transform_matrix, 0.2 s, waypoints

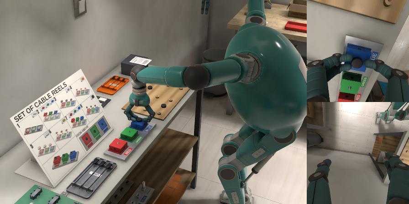R 334 -508 275, 0 0 -100, 0 100 0, 126, tips 0 -75 146, 12 74 147, -12 74 147. L 484 381 39, 0 0 -100, -100 3 0, 25, tips 0 22 129, 12 -19 130, -12 -21 130. Base. Camera 58 1808 1058, 21 -82 -53, -97 -25 0
right matrix: -1.000 0.001 0.001 0.334 0.001 1.000 -0.001 -0.508 -0.001 -0.001 -1.000 0.275; gripper: 0.126; thumb: 0.000 -0.075 0.146; index: 0.012 0.074 0.147; middle: -0.012 0.074 0.147
left matrix: -0.029 -1.000 0.004 0.484 -1.000 0.029 0.003 0.381 -0.003 -0.004 -1.000 0.039; gripper: 0.025; thumb: 0.000 0.022 0.129; index: 0.012 -0.019 0.130; middle: -0.012 -0.021 0.130
base: 0.000 0.000 0.000

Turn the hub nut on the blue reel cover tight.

right matrix: -1.000 0.001 0.000 0.334 0.001 1.000 -0.001 -0.508 0.000 -0.001 -1.000 0.275
left matrix: 0.413 -0.911 0.003 0.485 -0.911 -0.413 0.004 0.381 -0.003 -0.004 -1.000 0.039; gripper: 0.026; index: 0.012 -0.020 0.130; middle: -0.012 -0.020 0.131
